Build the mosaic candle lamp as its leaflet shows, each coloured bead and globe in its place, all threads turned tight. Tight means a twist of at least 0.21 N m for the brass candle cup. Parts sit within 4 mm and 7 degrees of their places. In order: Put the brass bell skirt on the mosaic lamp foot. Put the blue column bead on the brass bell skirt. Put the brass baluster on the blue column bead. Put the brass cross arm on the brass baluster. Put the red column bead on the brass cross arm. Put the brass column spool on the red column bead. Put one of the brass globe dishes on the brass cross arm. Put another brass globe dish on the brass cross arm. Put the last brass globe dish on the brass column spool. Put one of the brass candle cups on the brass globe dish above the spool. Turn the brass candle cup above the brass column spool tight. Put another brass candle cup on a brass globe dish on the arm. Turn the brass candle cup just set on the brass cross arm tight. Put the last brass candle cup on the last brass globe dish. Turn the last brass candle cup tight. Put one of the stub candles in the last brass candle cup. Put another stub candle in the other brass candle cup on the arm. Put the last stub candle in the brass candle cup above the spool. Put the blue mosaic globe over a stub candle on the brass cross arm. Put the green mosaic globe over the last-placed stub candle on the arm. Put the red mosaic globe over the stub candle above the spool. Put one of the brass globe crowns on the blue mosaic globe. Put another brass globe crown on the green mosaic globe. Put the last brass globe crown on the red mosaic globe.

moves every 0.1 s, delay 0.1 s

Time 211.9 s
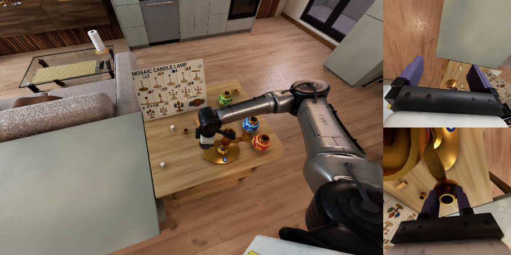C557 R514651329500600500508500400038e593587339 L397580232500600500465500594094e386548152

R500500500500445500500
R500500500500445500500
R500500500500445500500
R500500500500445500500
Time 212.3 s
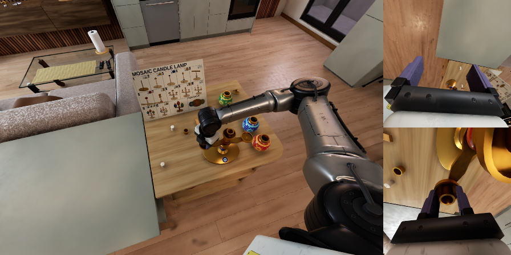C557 R514652329500600499584500446038e592585339 L397580232500600500465500594094e386548152

R500500500501445500500
R500500500500445501500e498493502
R500500500500445500500
R500499501500446500500
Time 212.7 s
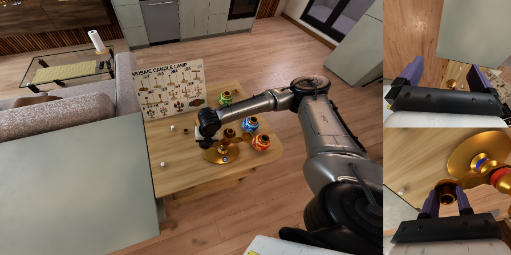C557 R514652329500600500597500524038e591583340 L397580231500600500465500593094e386548152

R500500499500446500500
R500500499500449500500
R500500500500467500500
hold
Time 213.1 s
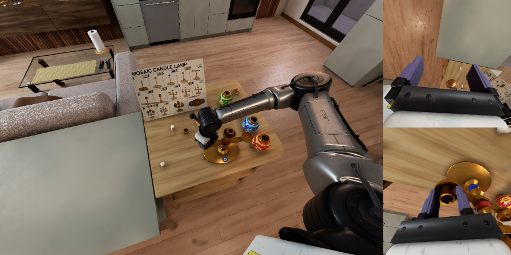C557 R514651328500600500554500584038e591582340 L397579232500600500465500594094e386548152

hold
hold
R500500500500500500462
hold
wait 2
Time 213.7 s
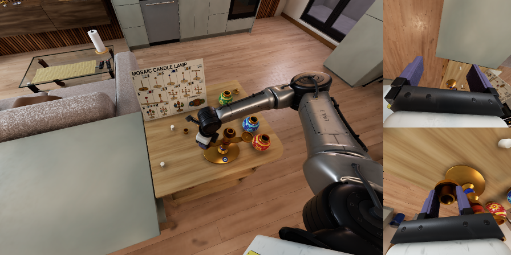C557 R514651329500600500551500586038e591582340 L397580232500600500465500594094e386548152

hold
hold
hold
hold
R500500500500512500500
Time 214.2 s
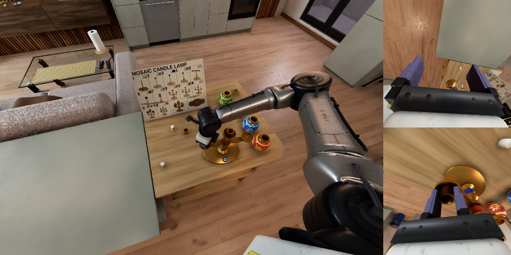C557 R513651329500600500551500586030e591582340 L397580232500600500465500594094e386548152

R500500500500533500500
R500500500500547500500e501502499
R500500500500552500500
R500500500500553500500
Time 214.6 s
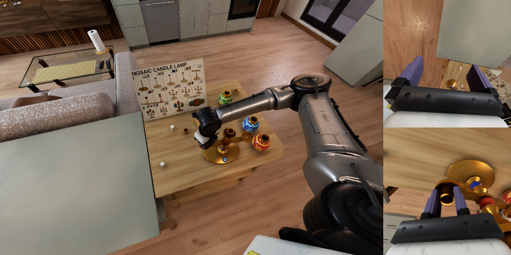C557 R513651329500600500586500551030e591583340 L397579232500600500465500594094e386547152

R500500500500553500500
R500500500500553500500e501501500
R501500500500553500500
R501500500500552500500
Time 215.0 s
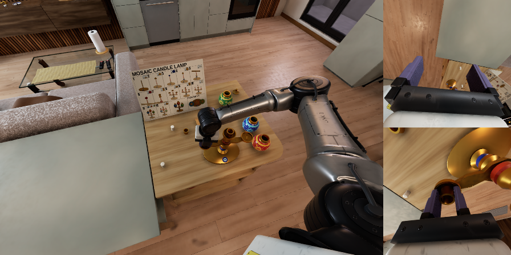C557 R513652329500600500597500475030e592585339 L397580232500600500465500593094e386548152

R501500500500553500500
R501500500500553500500
R501500500500553500500
R501500500500553500500e500502499
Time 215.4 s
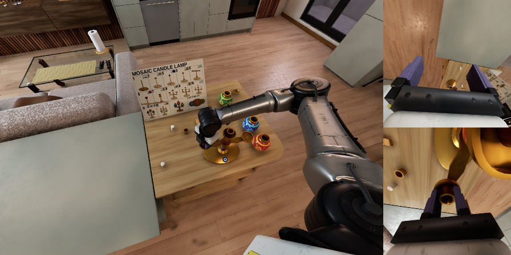C557 R513651329500600500551500414030e593587339 L397580232500600500465500594094e386548152

R501500500500553500500
R500500500499554500500
R500500500499554500500
R500500500500553500500
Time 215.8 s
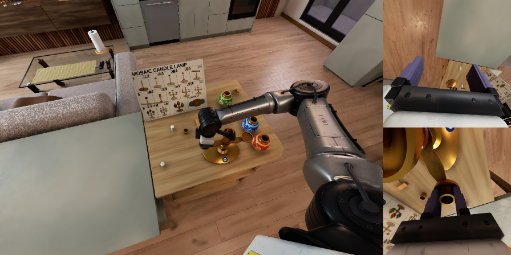C557 R514652328500600500476500403030e593588338 L397580232500600500465500594094e386548152

R500500500500553500500e500503499
R500500501500554500500
R500500501500553500500
R500500501500554500500
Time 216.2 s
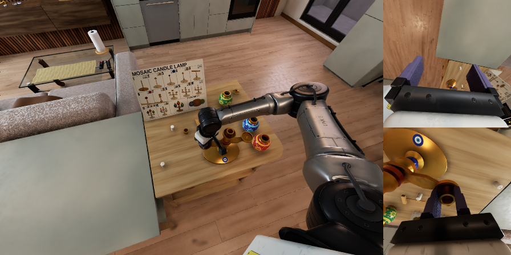C557 R513652328500600500415500448031e593590338 L397580232500600500465500594094e386548152

R500500500500554500500e501501500
R500500500500554500500
R500500501500553500500
R501500500500542500500
